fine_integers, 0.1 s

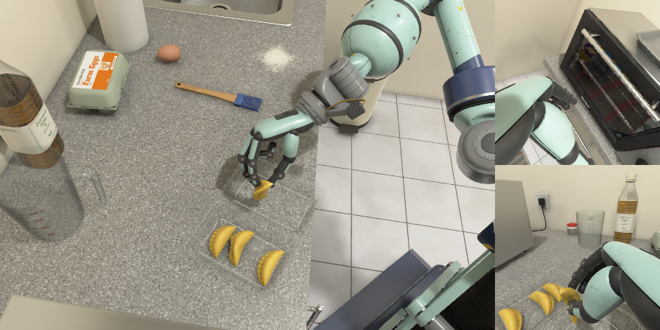R 385 -442 999, 49 38 -78, 77 -62 18, 14, tips 15 34 123, 24 61 125, 7 65 124, -10 41 61. L 568 96 1123, 0 -82 -58, -88 -27 39, 96, tips 15 12 123, 21 -106 124, 4 -106 125, -13 -107 122. Camera 672 -156 1613, -37 -44 -82, -80 59 5
38459,-44220,99927,-25401,-13137,-9758,1412,1481,3388,12311,2372,6066,12519,661,6535,12444,-998,4131,6060,56799,9608,112334,19325,-11593,5934,9600,1502,1195,12310,2112,-10563,12425,394,-10616,12531,-1257,-10692,12153

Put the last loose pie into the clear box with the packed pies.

41026,-42369,99779,-25469,-13240,-10057,1300,1500,3484,12283,2355,6019,12490,665,6600,12448,-996,4132,6093,56759,9621,112322,19315,-11592,5954,9600,1502,1195,12310,2112,-10563,12425,394,-10616,12531,-1257,-10692,12153
